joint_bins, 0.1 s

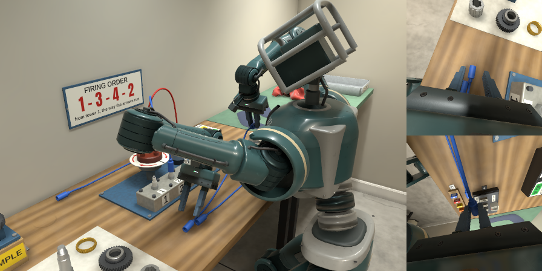R joints 142 30 -111 128 -52 93 -7, 278 -158 1022, 0 -37 -93, 100 0 1, 17. L joints 120 43 -123 143 -81 100 7, 256 269 901, -4 56 -82, 100 7 0, 40. Torso joints 306. Base. Camera -242 906 1466, 53 -75 -39, -82 -57 -1

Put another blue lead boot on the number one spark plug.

128 128 128 128 128 128 128 0 122 128 123 128 118 125 131 92 128 128 128 128
